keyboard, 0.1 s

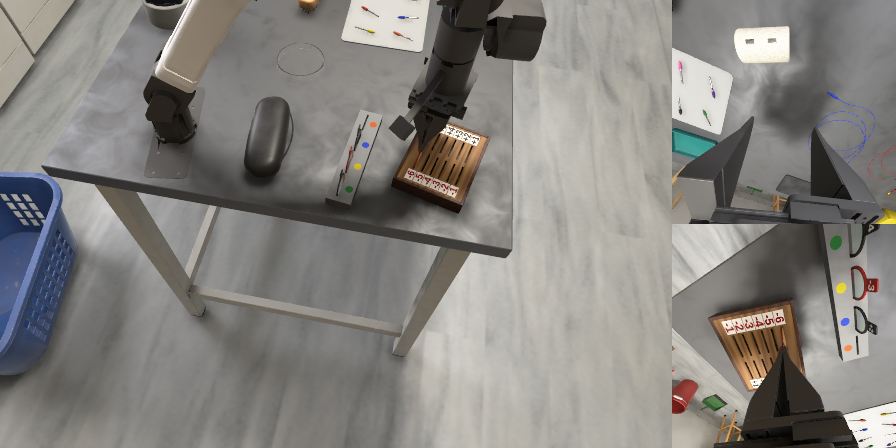R 149 560 461, 0 100 0, -90 0 44, 1. L 97 509 1118, -1 100 -7, -2 7 100, 75. Camera 620, 3 87 49, 100 -3 0

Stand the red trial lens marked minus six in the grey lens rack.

R> x1
